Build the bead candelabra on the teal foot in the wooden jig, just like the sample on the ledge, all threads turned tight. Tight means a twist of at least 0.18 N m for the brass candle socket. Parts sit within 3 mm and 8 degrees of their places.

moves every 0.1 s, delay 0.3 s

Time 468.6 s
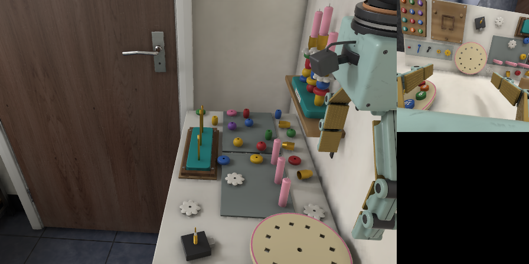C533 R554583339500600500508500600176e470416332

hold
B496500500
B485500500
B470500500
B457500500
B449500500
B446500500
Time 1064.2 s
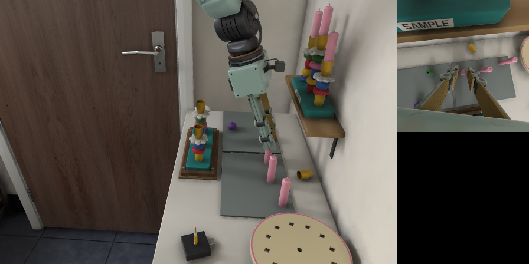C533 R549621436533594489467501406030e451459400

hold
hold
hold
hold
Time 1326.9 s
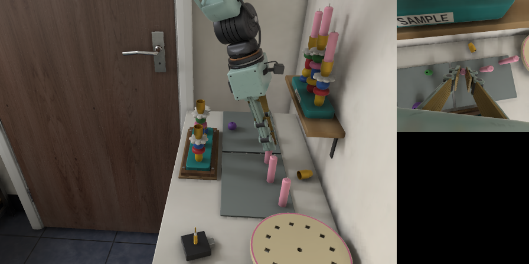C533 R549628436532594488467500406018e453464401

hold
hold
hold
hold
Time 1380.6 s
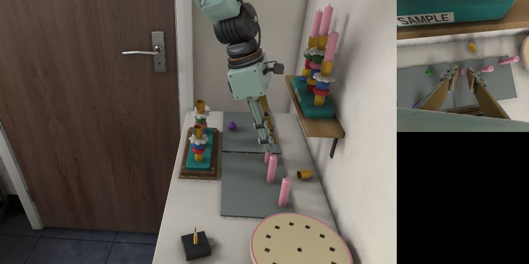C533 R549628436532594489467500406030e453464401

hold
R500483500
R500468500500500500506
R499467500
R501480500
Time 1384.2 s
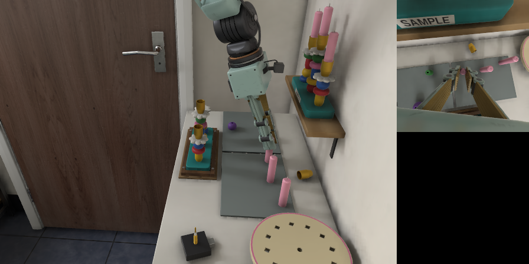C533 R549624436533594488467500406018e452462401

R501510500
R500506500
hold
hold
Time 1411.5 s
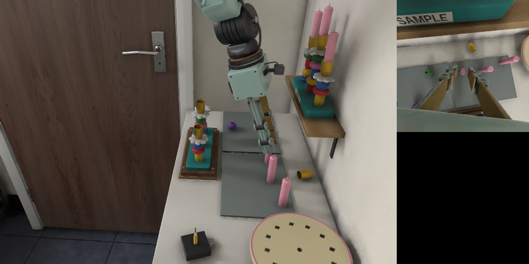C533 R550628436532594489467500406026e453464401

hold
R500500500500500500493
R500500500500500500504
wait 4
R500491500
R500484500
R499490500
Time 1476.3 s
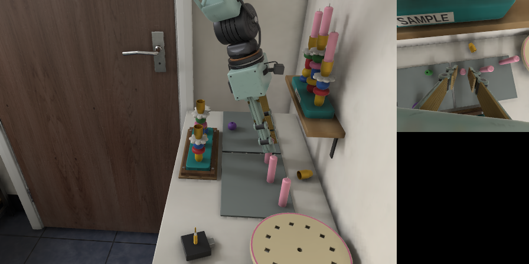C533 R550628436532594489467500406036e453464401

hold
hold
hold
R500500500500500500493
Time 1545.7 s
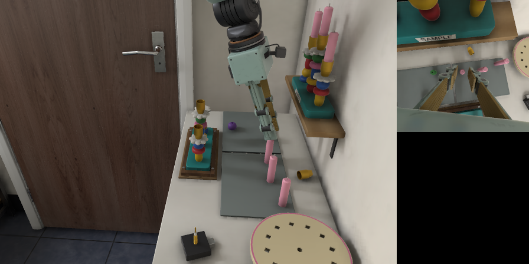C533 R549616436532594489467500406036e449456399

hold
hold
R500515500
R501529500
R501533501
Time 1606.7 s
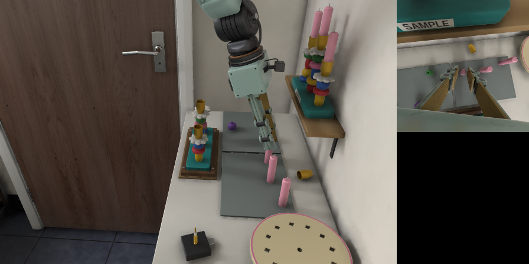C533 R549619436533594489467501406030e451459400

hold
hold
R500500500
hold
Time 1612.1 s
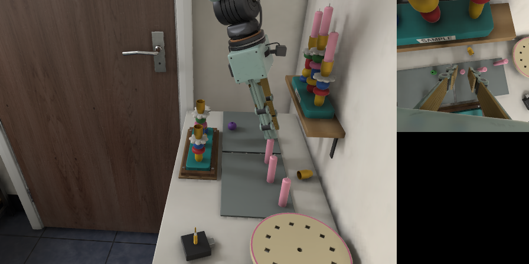C533 R549616436532594489467500406036e449456399

hold
R500515500
R501529500
R501533500
R500522500
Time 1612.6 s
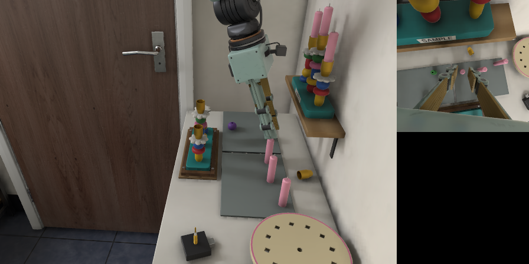C533 R549616436532594489467500406036e449458399

R500510500
hold
hold
R500499500500500500478
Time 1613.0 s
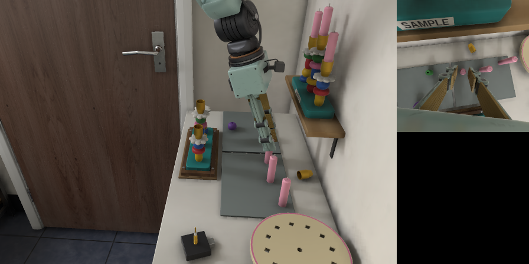C533 R550628436532594489467500406036e453464401

R500500500
hold
hold
hold
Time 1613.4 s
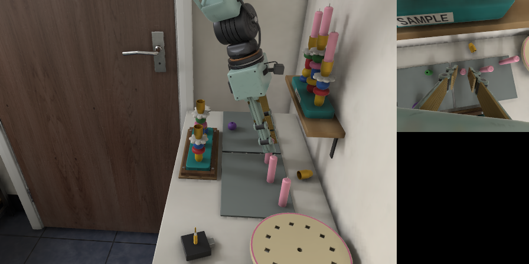C533 R550628436532594489467500406031e453464401

hold
R500500500500500500493
R500500500500500500504
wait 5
R500491500
R500484500
R499490500
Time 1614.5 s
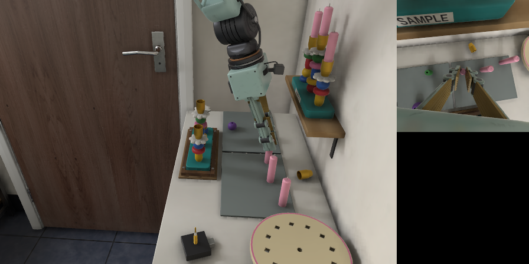C533 R550628436532594489467500406018e453464401

R500504500
R501511500
R500510500
hold
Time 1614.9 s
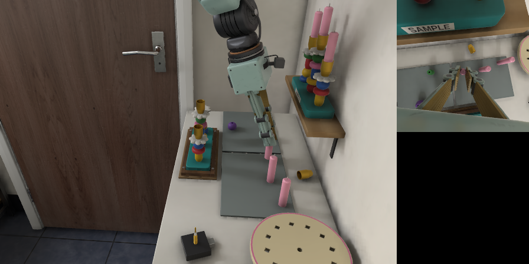C533 R549625436532594489467500406018e452462401

R500503500
hold
hold
R500500500500500500511
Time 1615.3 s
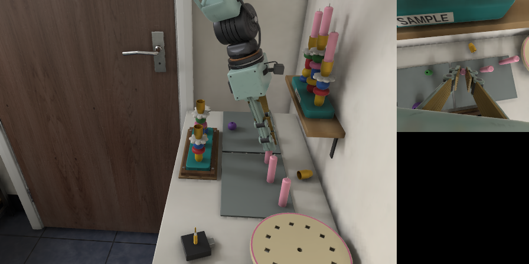C533 R549628436532594489467500406018e453464401

hold
hold
hold
hold
hold
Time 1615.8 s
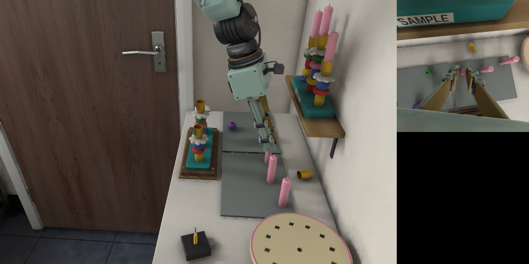C533 R550628436532594489467500406030e453464401

R500483500
R500468500500500500506
R499467500
R500481500
R500493500
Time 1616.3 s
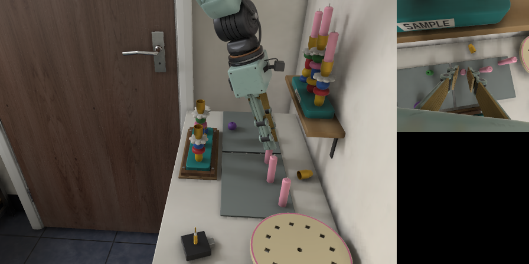C533 R549621436533594489467500406030e450459400

hold
hold
hold
hold
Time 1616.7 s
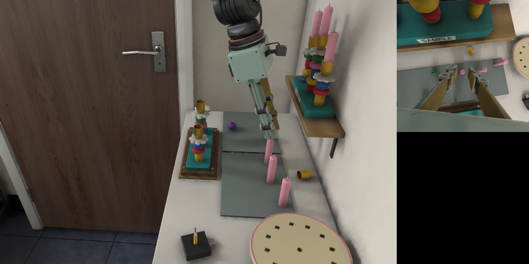C533 R549616436532594489467500406036e449456399

hold
R500515500
R500530500
R501533500
R500522500
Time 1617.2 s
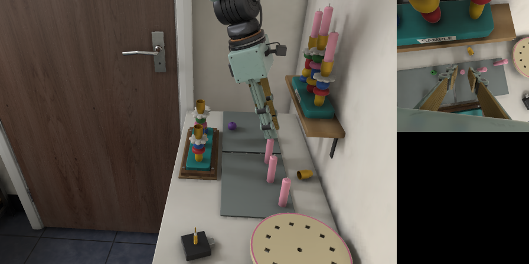C533 R549616436533594489467500406036e449458399

R500510500
hold
hold
R500499500500500500478
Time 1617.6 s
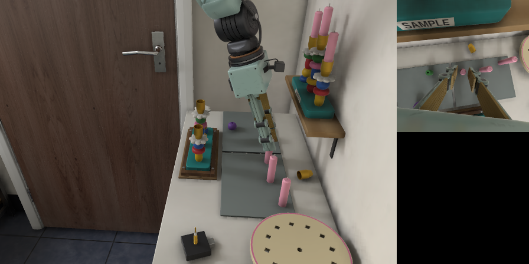C533 R550628436532594489467500406036e453464401

R500500500
hold
hold
hold
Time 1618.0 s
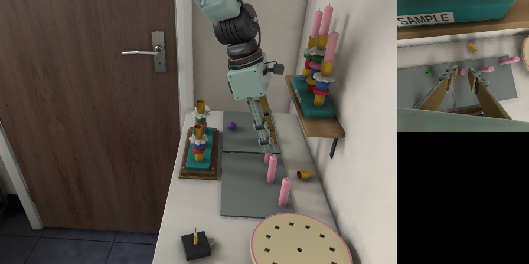C533 R550628436532594488467500406036e453464401

hold
hold
hold
R500500500500500500493
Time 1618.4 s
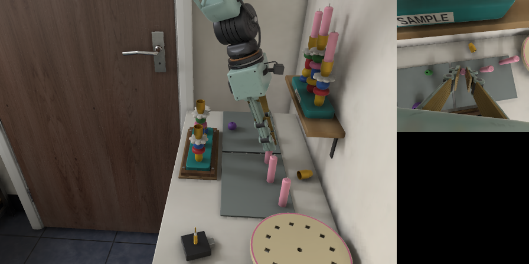C533 R550628436532594489467500406018e453464401

R500500500500500500504
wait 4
R500491500
R500484500
R499490500
R500504500
R501512500
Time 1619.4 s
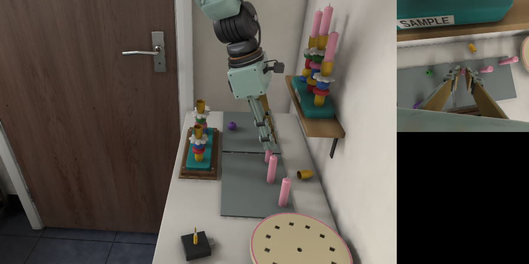C533 R549624436533594489467500406018e452462401

R500510500
R500506501
hold
hold
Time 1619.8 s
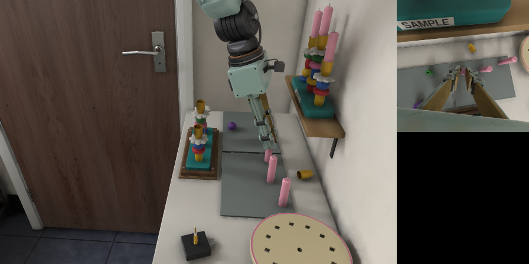C533 R550627436532594488467500406018e453464401

hold
R500500499500500500511
hold
R500500500
hold
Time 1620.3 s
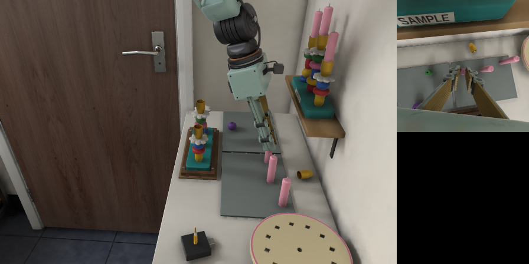C533 R549628436532594489467500406018e453464401

hold
hold
R500483500
R500468500500500500506
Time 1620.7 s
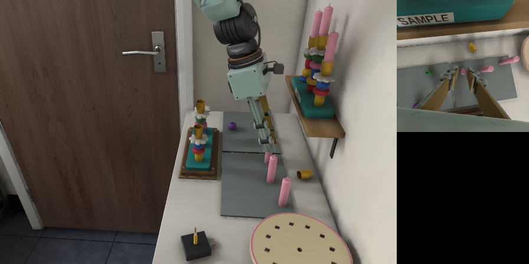C533 R549628436532594489467500406030e453464401

R499467499
R500481500
R500493500
hold
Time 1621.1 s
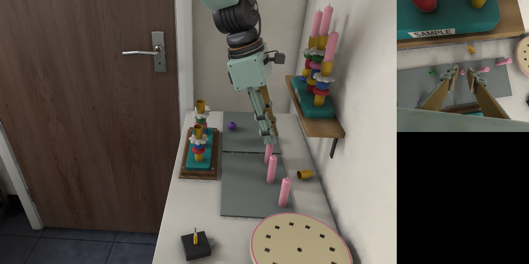C533 R549618436533594489467501406030e449457399

hold
hold
hold
hold
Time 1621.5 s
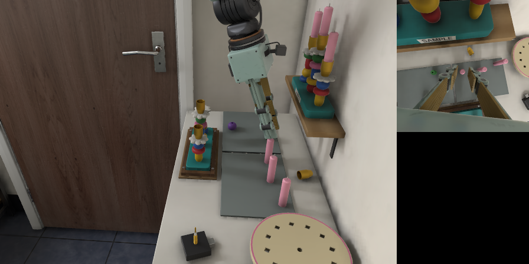C533 R549616436532594489467500406036e449456399

R500515500
R501529500
R501533500
R500523499
R500510500
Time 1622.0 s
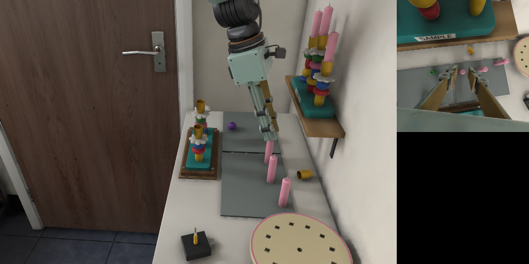C533 R550624436532594488466500406036e451460400

hold
hold
R499499500500500500478
hold
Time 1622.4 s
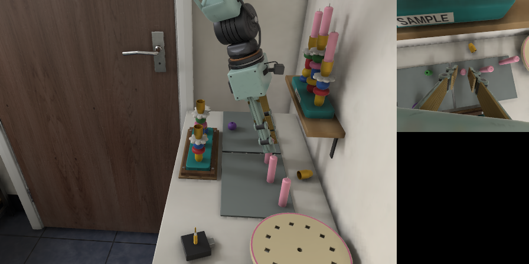C533 R550628436533594488467500406036e453464401

R500500500
hold
hold
hold
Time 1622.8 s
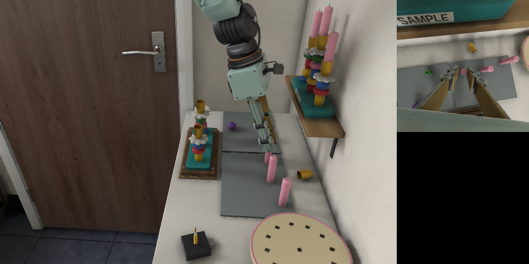C533 R549628436533594488467500406019e453464401

R500500500500500500493
R500500500500500500504
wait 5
R500491500
R500484500
R499490499
R500504500
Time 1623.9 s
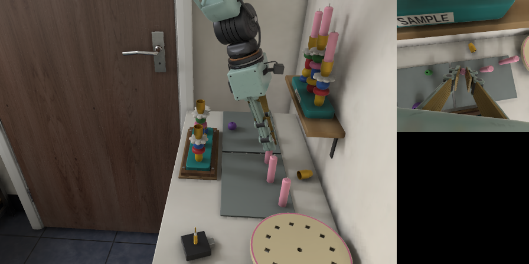C533 R550626436533594488467500406018e452463401

R501512500
R500510500
R500506500
hold
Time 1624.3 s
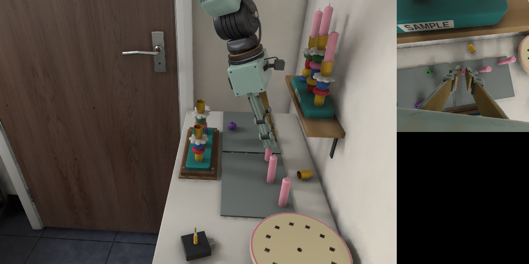C533 R549627436532594488467500406018e452463401

hold
R500500500500500500511
hold
hold
hold
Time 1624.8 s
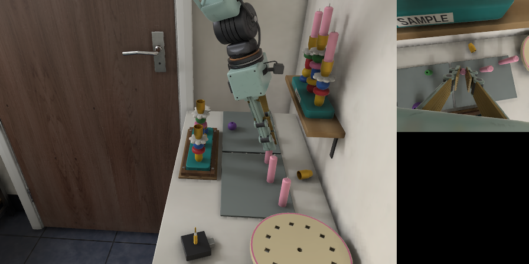C533 R549628436533594488467500406018e453464401

hold
hold
R500483500
R500468500500500500506
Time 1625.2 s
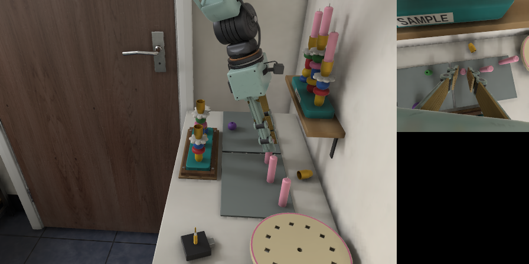C533 R549628436533594488467500406030e453464401

R499467500
R500481500500500501500
R500493500
hold
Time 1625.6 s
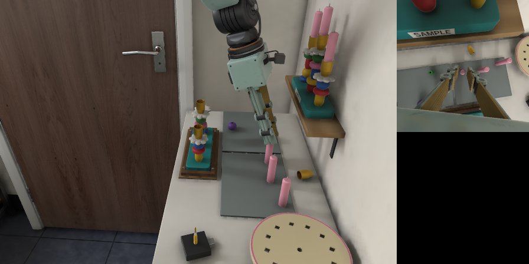C533 R549617436533594489467500406035e449457399

hold
hold
hold
hold
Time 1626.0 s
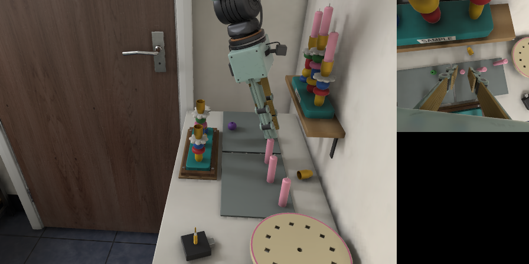C533 R549616436532594488467500406036e449456399

R501516500
R501530500
R501533500
R499522499
R500510500
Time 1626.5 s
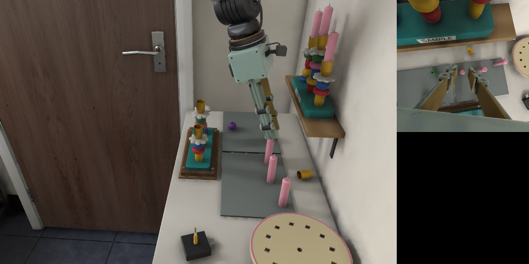C533 R549620436532594488467500406036e451460400

hold
hold
R499499500501500500478
hold
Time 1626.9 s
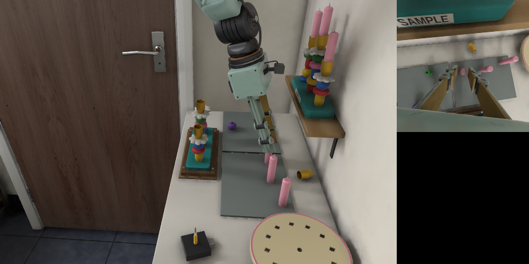C533 R550628436532594488467500406036e453464401

R500500499500500500500
hold
hold
hold
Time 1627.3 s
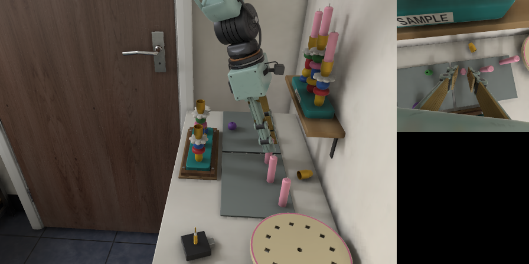C533 R550628436532594489467500406020e453464401

R500501500500500500493
R500501500500500500504
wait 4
R500491500
R500484500
R499490500
